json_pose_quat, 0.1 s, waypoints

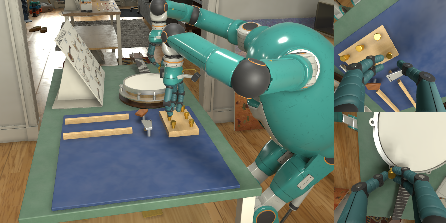R 477 -255 111, -1 0 -100, 96 30 -1, 8, tips 0 -12 145, 12 12 146, -12 13 146. L 474 211 97, 1 0 -100, 46 89 1, 28, tips 0 23 146, 12 -22 147, -12 -22 147. Base. Camera 601 1279 568, -9 -91 -41, -99 10 0
{"right": {"position": [0.477, -0.255, 0.111], "rotation": [0.002, -0.593, -0.805, 0.002], "gripper": 0.008, "thumb": [0.000, -0.012, 0.145], "index": [0.012, 0.012, 0.146], "middle": [-0.012, 0.013, 0.146]}, "left": {"position": [0.474, 0.211, 0.097], "rotation": [0.003, 0.236, 0.972, 0.002], "gripper": 0.028, "thumb": [0.000, 0.023, 0.146], "index": [0.012, -0.022, 0.147], "middle": [-0.012, -0.022, 0.147]}, "base": [0.000, 0.000, 0.000]}

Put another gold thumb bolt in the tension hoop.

{"right": {"position": [0.478, -0.255, 0.112], "gripper": 0.000, "thumb": [0.000, 0.000, 0.140], "index": [0.012, 0.004, 0.143], "middle": [-0.012, 0.003, 0.142]}, "left": {"position": [0.474, 0.211, 0.069], "rotation": [0.004, 0.240, 0.971, 0.002], "gripper": 0.020, "thumb": [0.000, 0.019, 0.144], "index": [0.012, -0.019, 0.146], "middle": [-0.012, -0.019, 0.146]}, "base": [0.000, -0.001, -0.001]}
